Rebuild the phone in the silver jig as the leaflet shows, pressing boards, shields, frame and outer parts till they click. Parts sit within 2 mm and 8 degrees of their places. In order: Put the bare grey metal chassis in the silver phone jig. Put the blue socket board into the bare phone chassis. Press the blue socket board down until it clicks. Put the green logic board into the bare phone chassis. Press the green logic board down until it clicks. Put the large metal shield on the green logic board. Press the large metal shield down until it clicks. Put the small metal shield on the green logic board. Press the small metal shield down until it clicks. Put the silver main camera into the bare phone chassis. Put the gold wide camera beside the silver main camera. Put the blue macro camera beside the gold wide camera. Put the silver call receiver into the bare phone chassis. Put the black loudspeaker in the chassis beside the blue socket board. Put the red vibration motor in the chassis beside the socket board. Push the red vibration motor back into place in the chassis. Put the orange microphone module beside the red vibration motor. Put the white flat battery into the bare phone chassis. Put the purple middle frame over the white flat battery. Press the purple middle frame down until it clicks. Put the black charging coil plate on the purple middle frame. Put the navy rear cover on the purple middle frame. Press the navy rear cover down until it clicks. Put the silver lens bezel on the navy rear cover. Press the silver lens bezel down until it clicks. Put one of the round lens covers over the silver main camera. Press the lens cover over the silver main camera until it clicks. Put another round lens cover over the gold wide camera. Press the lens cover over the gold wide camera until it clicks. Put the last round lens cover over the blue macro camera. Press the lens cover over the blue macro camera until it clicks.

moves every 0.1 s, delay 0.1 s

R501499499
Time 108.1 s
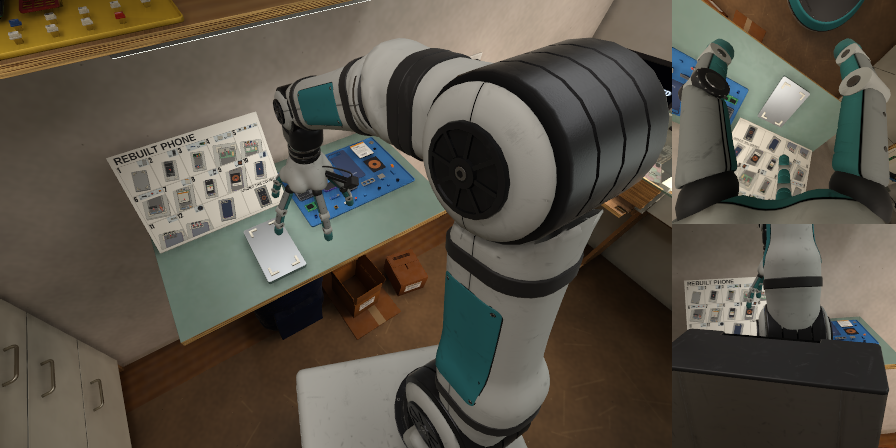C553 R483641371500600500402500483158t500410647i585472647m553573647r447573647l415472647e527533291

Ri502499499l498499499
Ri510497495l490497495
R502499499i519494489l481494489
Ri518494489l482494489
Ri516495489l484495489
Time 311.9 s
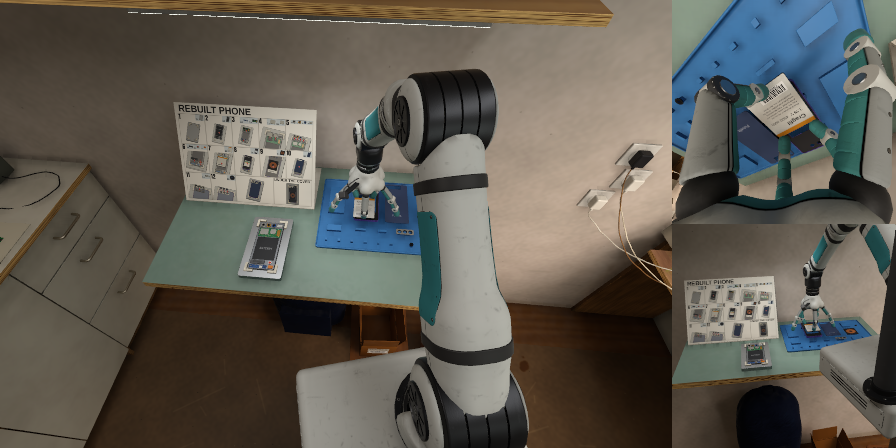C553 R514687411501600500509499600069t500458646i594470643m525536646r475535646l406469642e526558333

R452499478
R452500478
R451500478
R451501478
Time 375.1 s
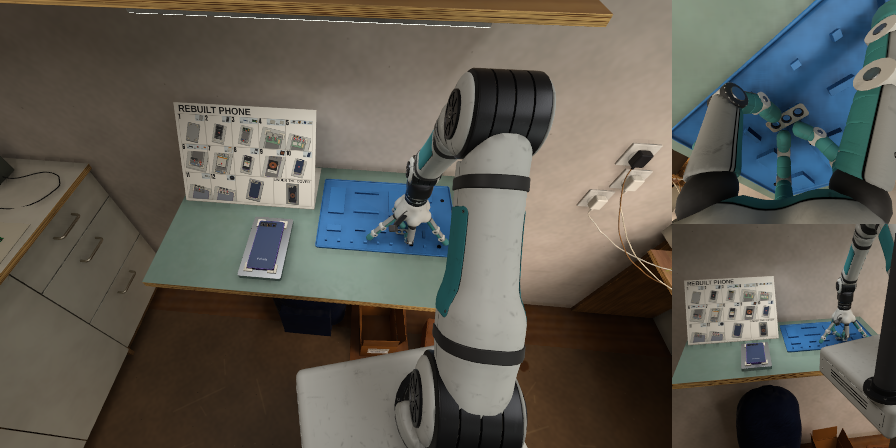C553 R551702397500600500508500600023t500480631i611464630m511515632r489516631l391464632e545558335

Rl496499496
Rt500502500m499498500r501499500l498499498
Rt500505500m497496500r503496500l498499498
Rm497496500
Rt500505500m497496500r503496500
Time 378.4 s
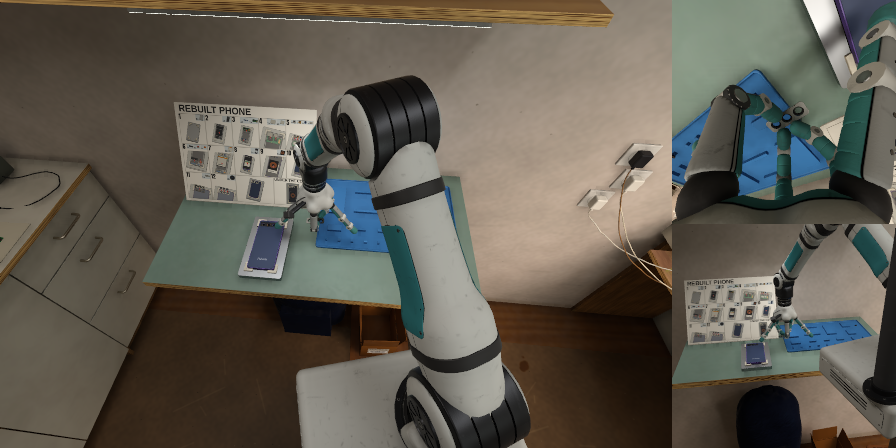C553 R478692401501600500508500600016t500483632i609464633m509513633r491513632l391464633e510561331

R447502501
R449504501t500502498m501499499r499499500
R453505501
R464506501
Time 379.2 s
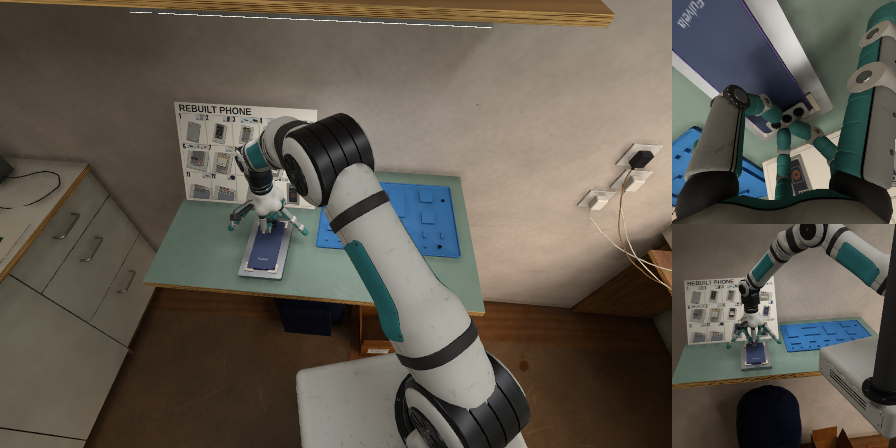C553 R449696402500600500507500600016t500483632i609464633m509513632r490513632l391464633e496574333

hold
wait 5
R502498499
hold
R502499500
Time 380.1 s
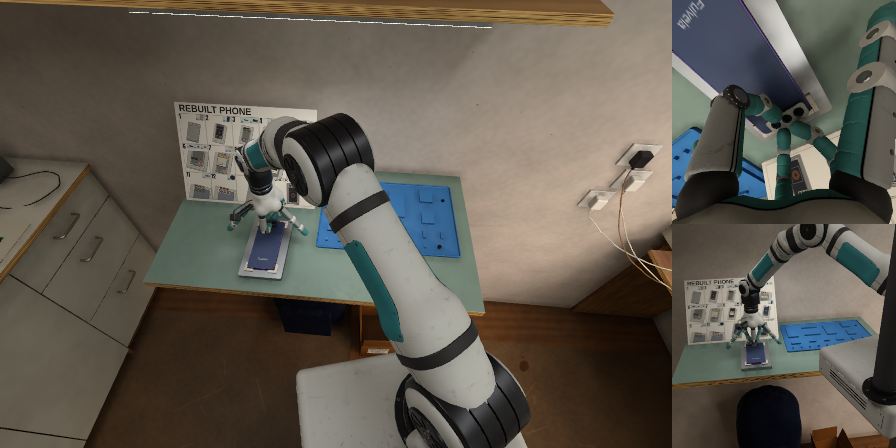C553 R449696402500600500507500600016t500483632i609464633m509513632r490513632l391464633e496574333

hold
hold
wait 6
R501502499500501500500
R501506499500502500500
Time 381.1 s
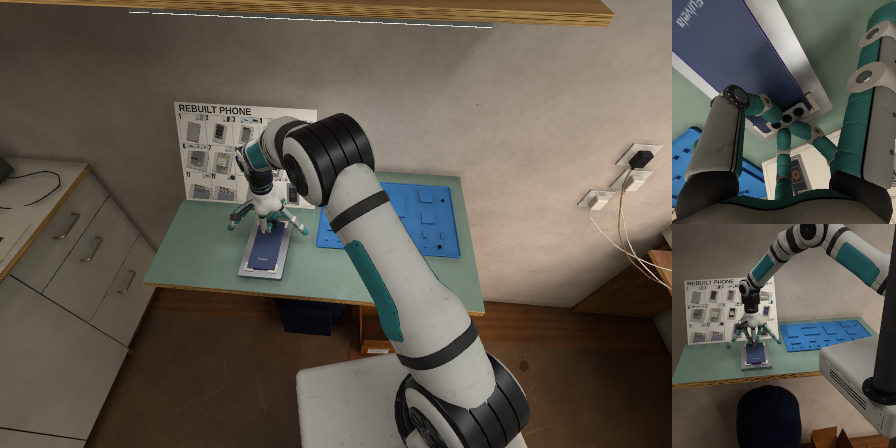C553 R449696402500600500508500600016t500483632i609464633m509513632r490513632l391464633e496574334

hold
hold
R502499499
hold
Rt500501500r500499500
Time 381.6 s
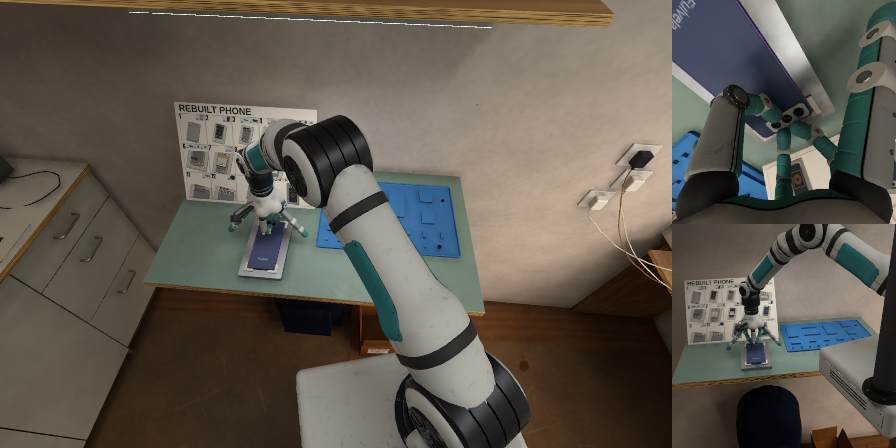C553 R449698402500600500509500600016t500483632i609464633m509513632r490513632l391464633e496575334

Rm500499500
Rt500499500m500501500r500501500
R501499499r499501500
Rt500498500m501501500
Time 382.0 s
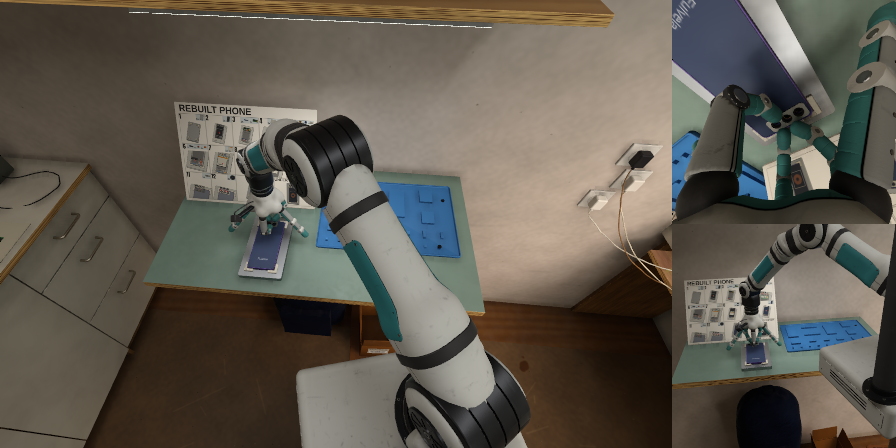C553 R449698402500600500509500600017t500483632i609464633m509513632r490513632l391464633e496575334

Rt500498500m502502500r498502500
Rt500494500i502499498m504505500r496505500l498499498
Rt500494500i503499497m505506500r496506500l497499497
Ri503499497
Rl497499497
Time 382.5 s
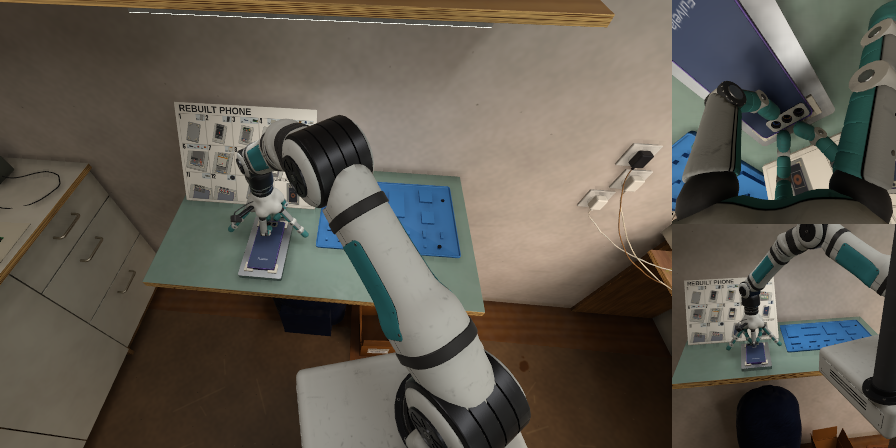C553 R449698402500600500509500600030t500476632i610464631m513518632r487518632l390464632e496575334

Ri502500498l496499497
hold
Rl498500498
Rl499500499
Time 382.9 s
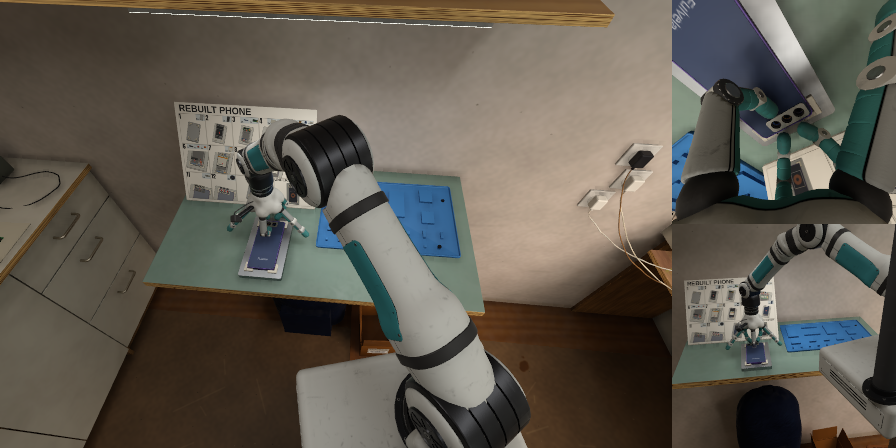C553 R449698402500600500509500600033t500475632i612464629m515520632r486520632l388463630e496575334

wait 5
R501495499
R501492499
hold
R501497499
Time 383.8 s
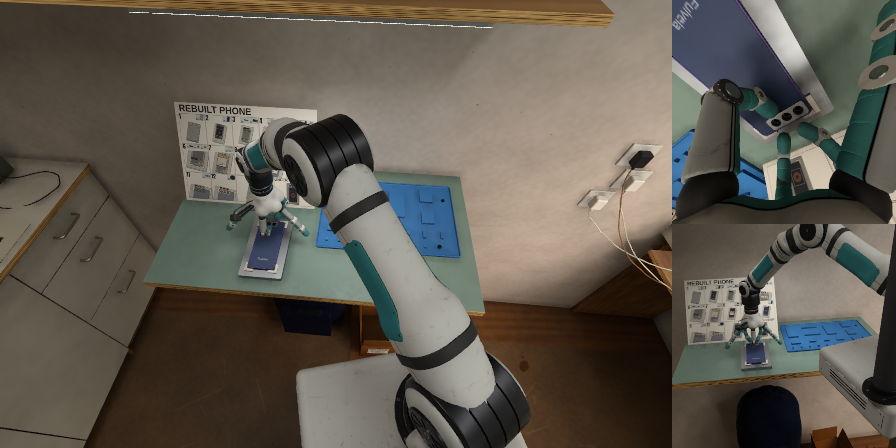C553 R449696402500600500509500600033t500475632i613464629m515520632r486520632l387463629e496574333

hold
hold
R500499497499500500500t500503500m498498500r502497500
R499499495498500500500t500506500m496495500r504495500
R498499494497500501500t500509500m494492500r503496500
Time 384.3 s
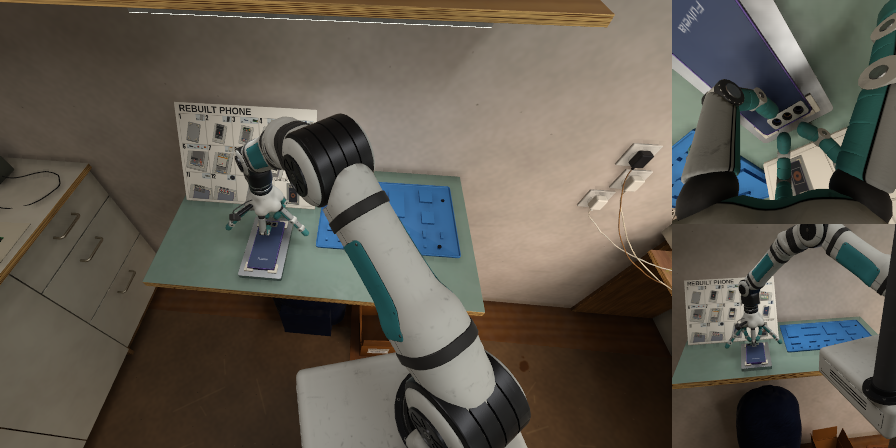C553 R449696401500600498509502600028t500478632i613464629m513518632r487518633l387463629e496574333

R498498494496500501500t500504500m497496500r503496500
R499498494496500500500t500504500m497496500r503496500
R499500495497500500500t500501499m499499499r501499499
R500503496t500506496i497501503m496495496r503495496l504501503
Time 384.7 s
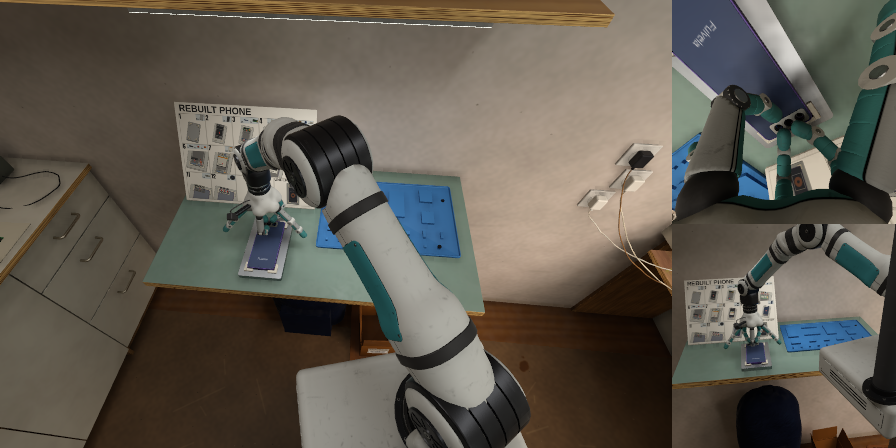C553 R448696399500600493509507599016t500484632i613464629m509513633r490513633l387463629e495575334

R501505498t500502501i500499500m499499500r501498500l499500500
R501506499t500502499i498500501m498498499r502497499l501500501
R501506499t500498502i501500499m501501502r499501502l498499498
R501505499t500499501i501500499r500501502
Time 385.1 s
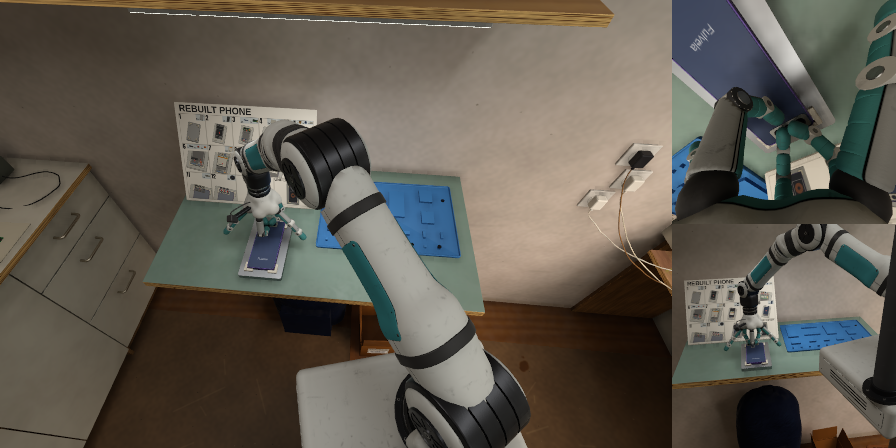C553 R447698399500600493509507599010t500487631i611464630m507509630r491510630l388464630e495577335

R501505498499500500500m501503504r500502504
Rr500503504
Rm502504504
Rm502505504r500504504
Rm502505505r500504505
R501504498t500498500m504508505r498507505
R501501498t500496500m505510505r497509505
